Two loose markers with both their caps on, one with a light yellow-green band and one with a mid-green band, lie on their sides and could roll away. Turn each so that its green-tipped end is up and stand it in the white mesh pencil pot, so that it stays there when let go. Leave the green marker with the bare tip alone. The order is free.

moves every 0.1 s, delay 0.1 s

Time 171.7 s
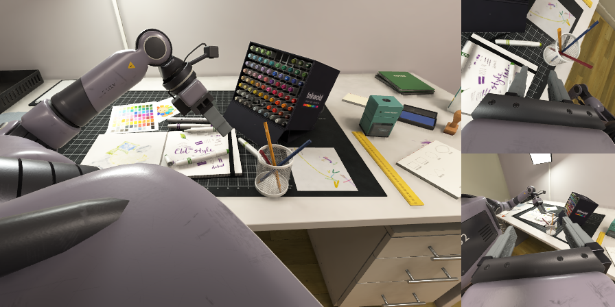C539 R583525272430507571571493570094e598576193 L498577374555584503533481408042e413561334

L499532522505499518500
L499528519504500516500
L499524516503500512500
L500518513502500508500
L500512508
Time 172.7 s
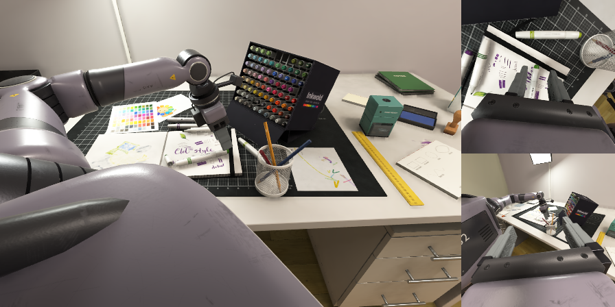C539 R583525272430507571571493570094e598576193 L498594386527596511536500407042e420545344

L498512501
L498518502
L498520502
L499517501
L500511500500499499500
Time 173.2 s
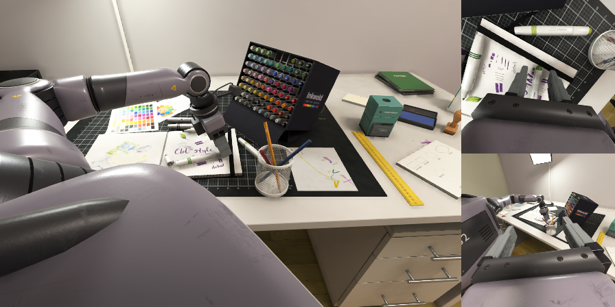C539 R583525272430507571571493570094e598576193 L497602387527596511536500407042e420546344

L500506500
L500502500500500500500
hold
L500500500500500500460
L500500500500500500460
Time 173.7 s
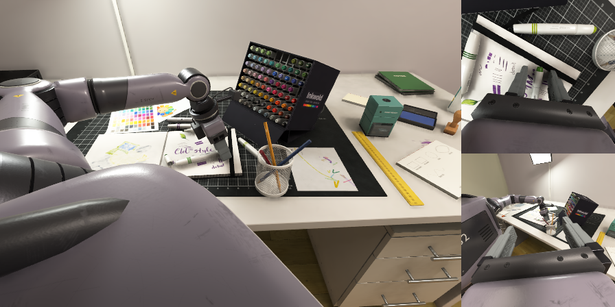C539 R583525272430507571571493570094e598576193 L497604387527596511536500407042e420546344

L500500500500500500460
hold
L500500500500500500468
hold
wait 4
L500496500
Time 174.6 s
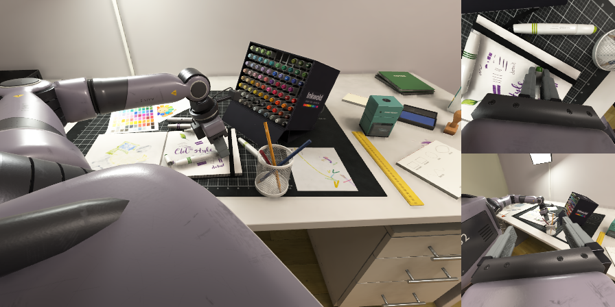C539 R583525272430507571571493570094e598576193 L497604387527596511537500407015e420546344

L500491500e499497500
L502484498500501497500
L504481495500503495500
L506478494500505489500
L508477493501508485500
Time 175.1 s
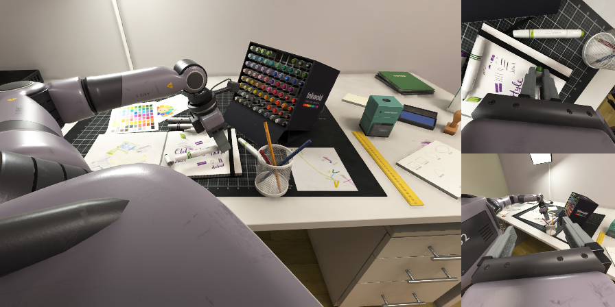C539 R583525272430507571571493570094e598576193 L498597385532594510534498406015e418547343

L509476491501509482500
L509475490501509482500
L510475490500509482500
L510475489500509482500
L510474488501509482500
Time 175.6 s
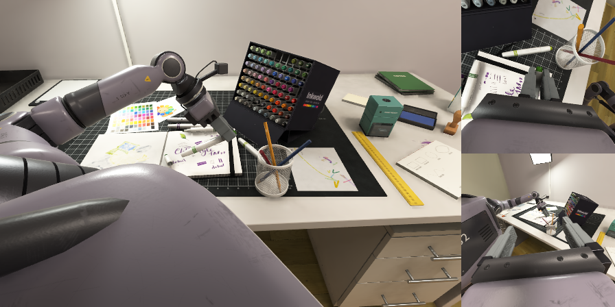C539 R583525272430507571571493570094e598576193 L503584381561579503517491402015e413558336

L509474488501509482500
L510474488501509482500e499512493
L510474487500509482500
L509474486500509483500
L509474487500509483500
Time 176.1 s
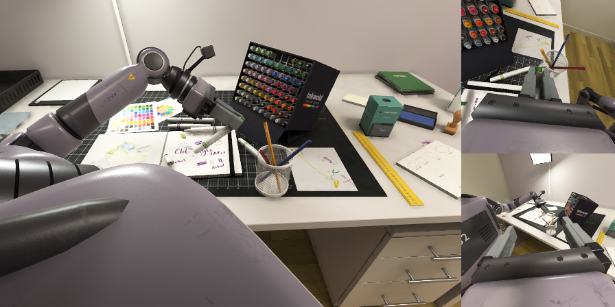C539 R583525272430507571571493570094e598576193 L508571374583556492498489401015e413565332

L509475487501509482500
L509475487501509482500
L508475486500509482500
L508476487500509482500
L507477487500509482500
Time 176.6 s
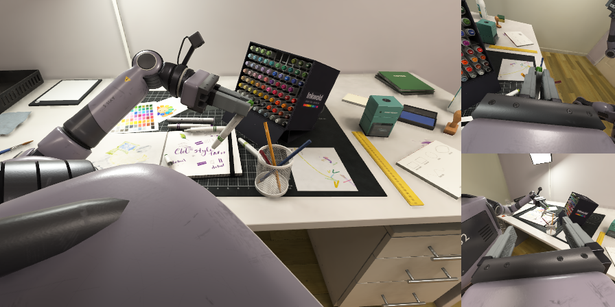C539 R583525272430507571571493570094e598576193 L512558367594527478479493403015e416573331

L507478487501509482500
L507479486501509482500
L507481487500509482500
L506484488500509482500
L506487489501509482500
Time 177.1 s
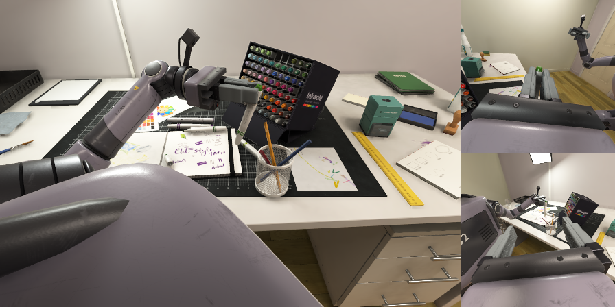C539 R583525272430507571571493570094e598576193 L516547360593497463463503407015e423581331

L506492489501509482500
L506497490500508483500
L505502491500506487500
L504506493500504492500
L503505496500502496500
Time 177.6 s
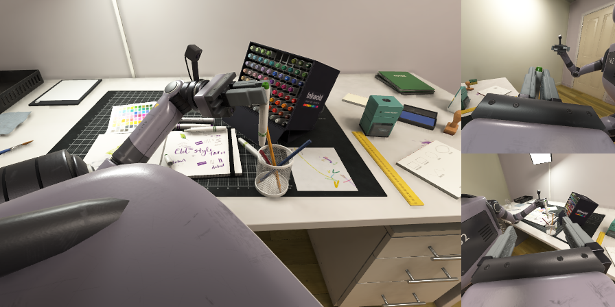C539 R583525272430507571571493570094e598576193 L519545355582472451453516413015e434590329

hold
hold
hold
Le491492503
Le480482507
Le474474510
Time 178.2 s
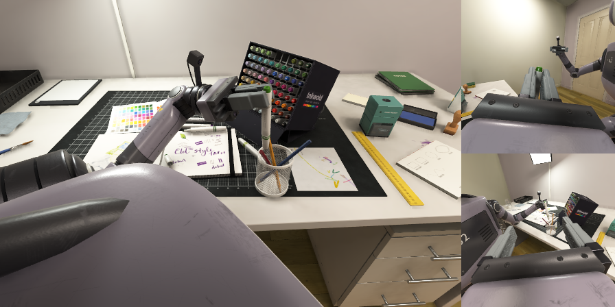C539 R583525272430507571571493570094e598576193 L520546354581470450453517414015e435591329

Le474471510
Le477470510
Le480469510
Le483467510
Le489475507
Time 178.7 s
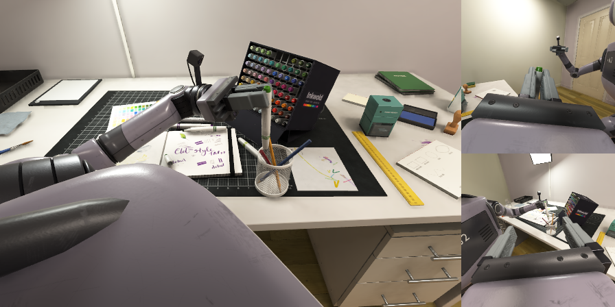C539 R583525272430507571571493570094e598576193 L520546354581471450453517414015e423576334

hold
hold
hold
L499504501500501499500
L499509503
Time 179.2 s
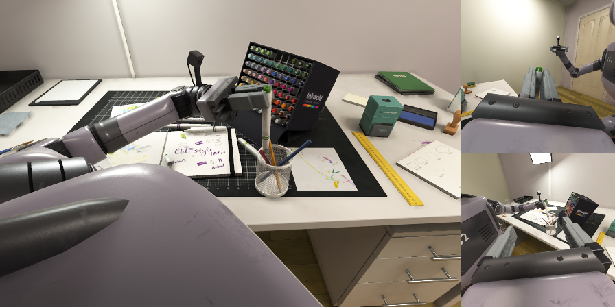C539 R583525272430507571571493570094e598576193 L520546354581471450453517414015e420570336

L501517504
L502523504
L503529505e506507500
L504532505e507509500
L504533505e509511499
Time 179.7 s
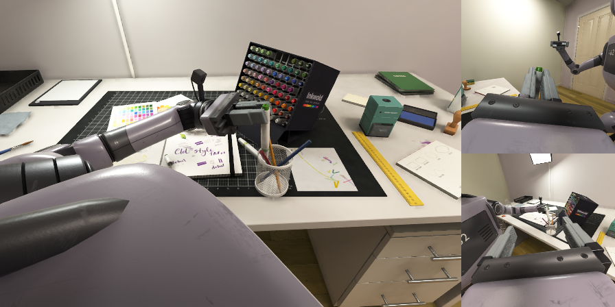C539 R583525272430507571571493570094e598576193 L520557356581470449452517414015e422573336

L504532504e510513499
L503528504e509511499
L502524503e508509499
L502517502
L502511502
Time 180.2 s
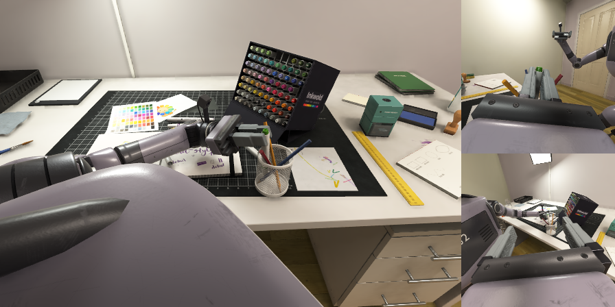C539 R583525272430507571571493570094e598576193 L521572358581470449452517414015e427579335

L501505501
hold
hold
L500500500
L500500500500500500510
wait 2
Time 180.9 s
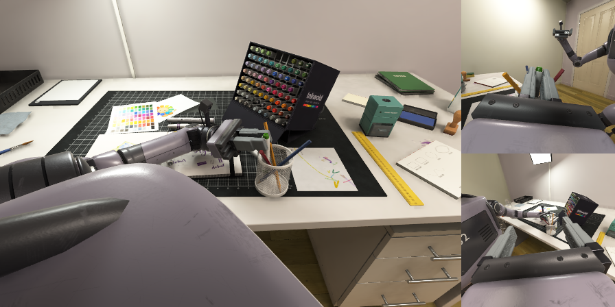C539 R583525272430507571571493570094e598576193 L522574359581471449452517414015e428580335

hold
L499500500
L497499502
L494498503
L488496506
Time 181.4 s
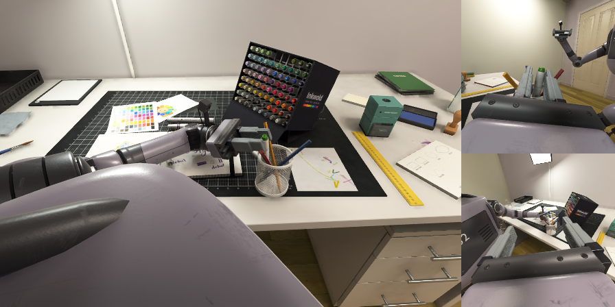C539 R583525272430507571571493570094e598576193 L521574359581471449452517414025e428580335

L484495508
L483493510
L486493510
L489496510501500502500
L492499510504501504517
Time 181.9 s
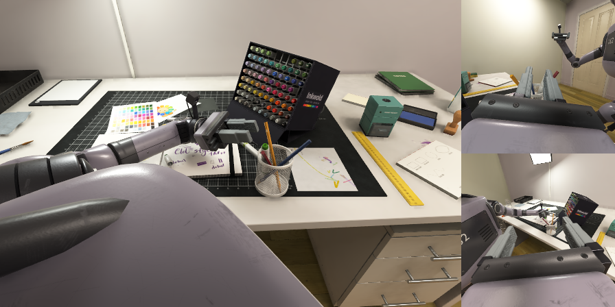C539 R583525272430507571571493570094e598576193 L514571364581471449452517414025e425577335

L495503510507503508500
L498506510510504512500
L500508510511504515500
L501510509512504515500
L503511509512504515500
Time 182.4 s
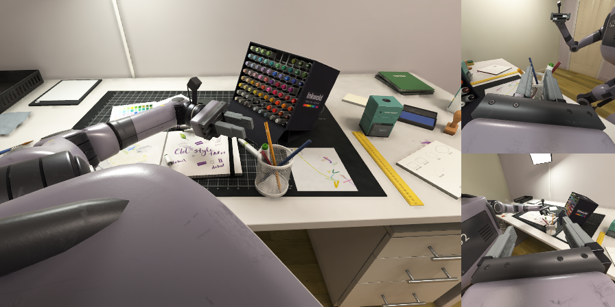C539 R583525272430507571571493570094e598576193 L512573369581495442444520420035e426569341

L505512509512504515500
L506511508511503515500
L507511507512503515500
L508511506512504515500
L509511506512504515500
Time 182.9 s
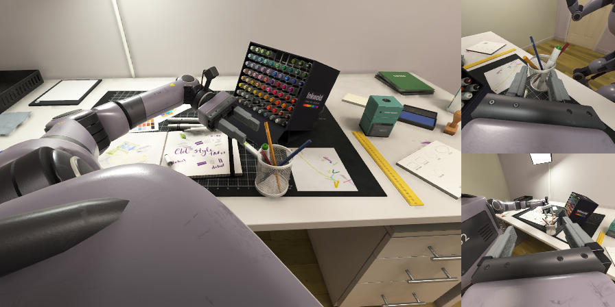C539 R583525272430507571571493570094e598576193 L514579373574528439433520428042e432562347

L510510505512504515500
L511509504512504515500
L512509504512504514500
L511509504512504514500
L511508503512504515500
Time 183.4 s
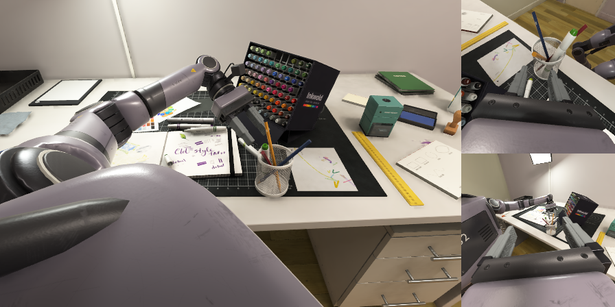C539 R583525272430507571571493570094e598576193 L519584376558558443424515437042e441560352

L510507503512503515500
L510507502512503515500
L510507502512504514500
L509506502512504514500
L508504502511504514500
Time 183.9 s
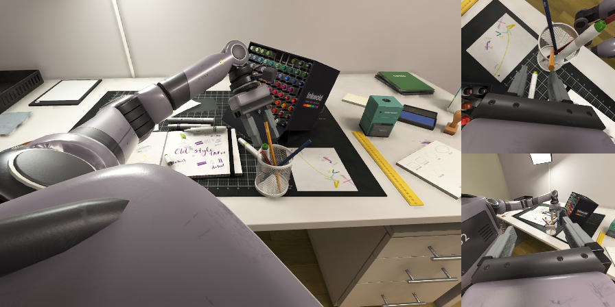C539 R583525272430507571571493570094e598576193 L524588377536582455417506445042e452559355

L507502501509503511500
L506501500506501507500
L504501500
hold
hold
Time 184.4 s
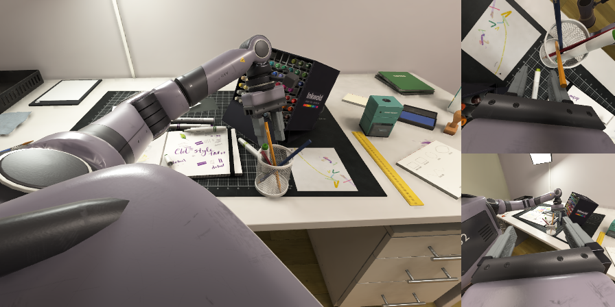C539 R583525272430507571571493570094e598576193 L527589377522591464415500448042e460557356

hold
L498501500
L496503501
L495507502500499500500
L496512502
L497519501
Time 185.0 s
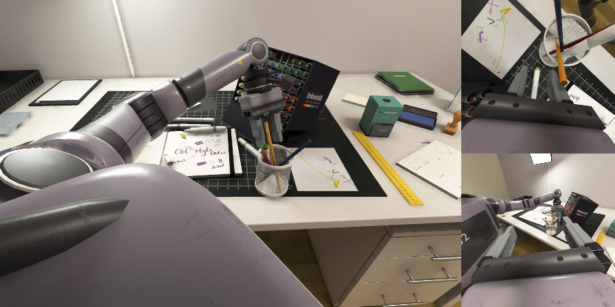C539 R583525272430507571571493570094e598576193 L526591378523591464415500447042e458558356

L499525500
L500528500
L501528500
L501522500
L500515500
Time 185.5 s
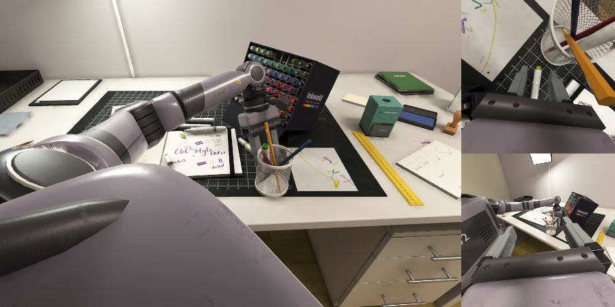C539 R583525272430507571571493570094e598576193 L525604378522591464415500447042e457561354

L500507500
hold
hold
L500500500500500500460
L500500500500500500460
L500500500500500500460
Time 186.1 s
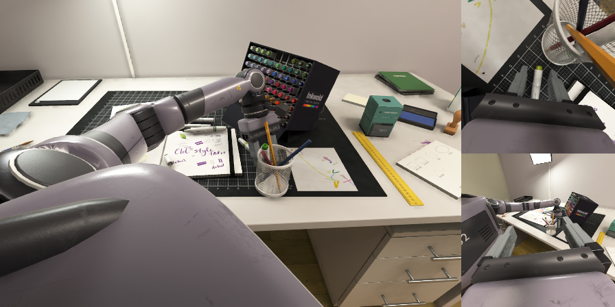C539 R583525272430507571571493570094e598576193 L525607378522591464415500447042e457563354

L500500500500500500465
hold
hold
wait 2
R500498500 L500499500
R500491500e500492500 L500493500e500492500
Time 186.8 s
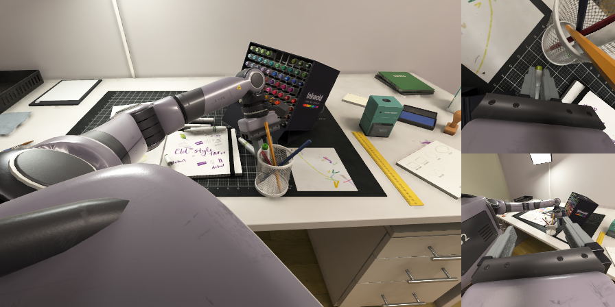C539 R583525272430507571571493570094e598576193 L525606378522591464415500447015e457563354

R500483500e500483500 L500483500e500483500
R500475500e501476501 L500474500e500477500
R500474500e501475501 L500474500e500477500
R500474500e501475501 L500474500e500477500
R500477500e500477500 L500476500e500477500
